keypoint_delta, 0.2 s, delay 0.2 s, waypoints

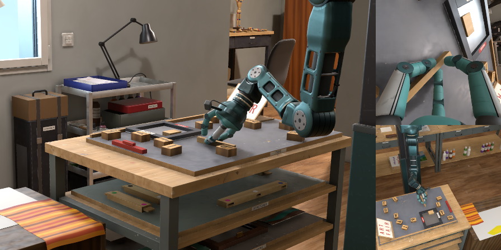R 79 449 1860, -53 72 45, 29 -34 89, 16, tips 0 -14 152, 18 11 153, -13 7 152. Base. Camera 1347, 1 22 98, 100 -3 0

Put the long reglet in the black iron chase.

R501493500502493513494503487t500504498i500500500m506497497 B500500500
